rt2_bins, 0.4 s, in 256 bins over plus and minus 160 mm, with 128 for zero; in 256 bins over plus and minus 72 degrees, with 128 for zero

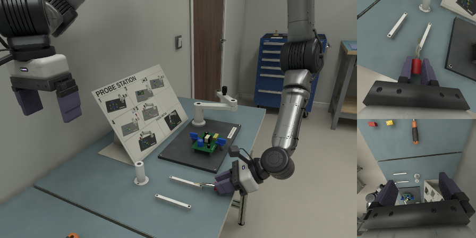R 563 -163 346, 0 0 -100, 0 -100 0, 94. L 313 128 33, 16 -84 -52, -98 -19 0, 22. Base. Camera 857 232 523, -83 -35 -44, -37 93 -4

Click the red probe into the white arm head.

0 128 128 128 128 128 128 0 128 128 156 128 128 128 254 128 128 128
